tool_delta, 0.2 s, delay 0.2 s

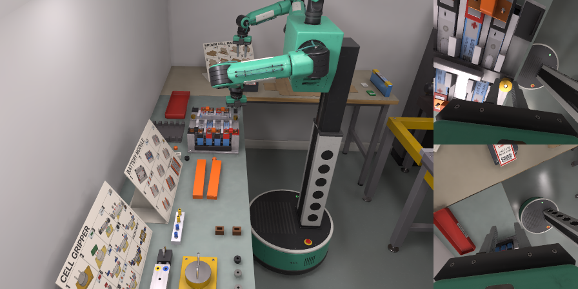R 169 707 2133, 1 100 0, 97 -1 -25, 37. L 118 918 1697, 0 100 1, 99 0 14, 25. Base. Camera 1056, 1 55 84, 100 -1 0

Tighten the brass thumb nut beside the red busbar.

R499500500500500500500 L500500500500500501491 B500500500
